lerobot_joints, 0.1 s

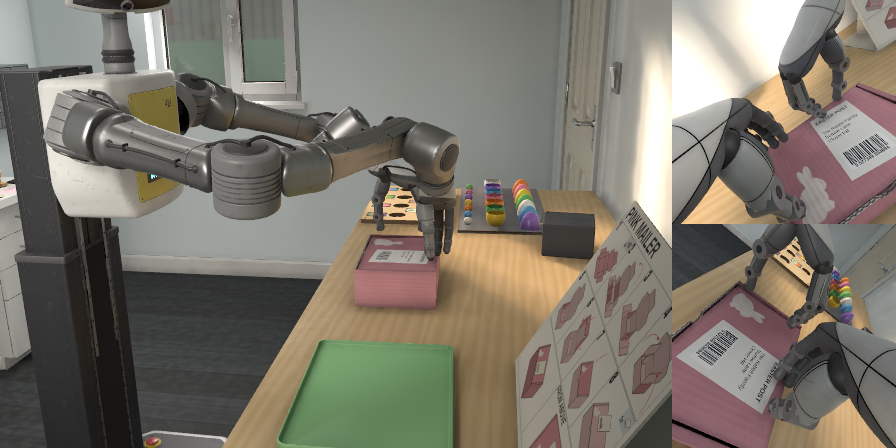R joints 72 41 -61 86 97 -65 -33, 696 -63 931, 2 -7 -100, 6 100 -7, 22, tips 15 32 134, 25 71 136, 7 70 135, -11 70 131. L joints 60 44 -64 122 34 -81 82, 626 48 949, 5 -14 -99, -99 13 -7, 74, tips 11 -6 134, 25 -96 135, 7 -96 136, -12 -96 132. Torso joints 694. Base. Camera 763 -1321 1347, -19 94 -28, 98 19 -3
{"right_j1.pos": 71.9, "right_j2.pos": 40.7, "right_j3.pos": -61.4, "right_j4.pos": 86.0, "right_j5.pos": 96.7, "right_j6.pos": -65.3, "right_j7.pos": -33.0, "right_grip.pos": 21, "right_thumb_x.pos": 15.5, "right_thumb_y.pos": 31.7, "right_thumb_z.pos": 133.8, "right_index_x.pos": 25.4, "right_index_y.pos": 70.6, "right_index_z.pos": 135.5, "right_middle_x.pos": 6.5, "right_middle_y.pos": 69.6, "right_middle_z.pos": 135.0, "right_ring_x.pos": -11.2, "right_ring_y.pos": 70.2, "right_ring_z.pos": 131.3, "left_j1.pos": 60.4, "left_j2.pos": 44.0, "left_j3.pos": -64.4, "left_j4.pos": 122.0, "left_j5.pos": 34.3, "left_j6.pos": -80.6, "left_j7.pos": 82.1, "left_grip.pos": 71, "left_thumb_x.pos": 11.2, "left_thumb_y.pos": -5.6, "left_thumb_z.pos": 134.4, "left_index_x.pos": 24.6, "left_index_y.pos": -95.8, "left_index_z.pos": 135.4, "left_middle_x.pos": 6.6, "left_middle_y.pos": -96.0, "left_middle_z.pos": 135.6, "left_ring_x.pos": -11.6, "left_ring_y.pos": -96.5, "left_ring_z.pos": 131.7, "t1.pos": 693.7, "forward.pos": 0.0, "left.pos": 0.0, "turn_left.pos": 0.0}

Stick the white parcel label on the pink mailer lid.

{"right_j1.pos": 71.7, "right_j2.pos": 40.7, "right_j3.pos": -62.1, "right_j4.pos": 85.7, "right_j5.pos": 96.0, "right_j6.pos": -65.3, "right_j7.pos": -32.9, "right_grip.pos": 20, "right_thumb_x.pos": 15.6, "right_thumb_y.pos": 31.5, "right_thumb_z.pos": 133.9, "right_index_x.pos": 24.8, "right_index_y.pos": 67.7, "right_index_z.pos": 135.5, "right_middle_x.pos": 6.6, "right_middle_y.pos": 69.0, "right_middle_z.pos": 135.5, "right_ring_x.pos": -11.3, "right_ring_y.pos": 70.2, "right_ring_z.pos": 131.3, "left_j1.pos": 59.6, "left_j2.pos": 43.9, "left_j3.pos": -64.4, "left_j4.pos": 119.5, "left_j5.pos": 36.3, "left_j6.pos": -78.4, "left_j7.pos": 80.3, "left_grip.pos": 72, "left_thumb_x.pos": 10.9, "left_thumb_y.pos": -5.2, "left_thumb_z.pos": 134.3, "left_index_x.pos": 24.5, "left_index_y.pos": -96.1, "left_index_z.pos": 135.4, "left_middle_x.pos": 6.6, "left_middle_y.pos": -96.2, "left_middle_z.pos": 135.7, "left_ring_x.pos": -11.5, "left_ring_y.pos": -96.8, "left_ring_z.pos": 131.7, "t1.pos": 693.2, "forward.pos": 0.0, "left.pos": 0.0, "turn_left.pos": 0.0}
